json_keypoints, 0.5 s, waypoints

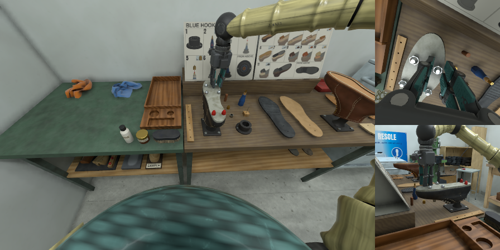R 741 -58 160, -1 -1 -100, 29 -96 0, 25. Camera 128 10 501, 66 9 -75, 13 -99 0
{"arm": {"points": [741.4, -57.3, 280.5, 734.2, -36.6, 160.4, 747.3, -79.2, 160.5]}}

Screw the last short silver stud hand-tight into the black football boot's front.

{"arm": {"points": [741.7, -58.2, 280.3, 719.6, -53.5, 160.4, 763.1, -63.1, 160.3]}}
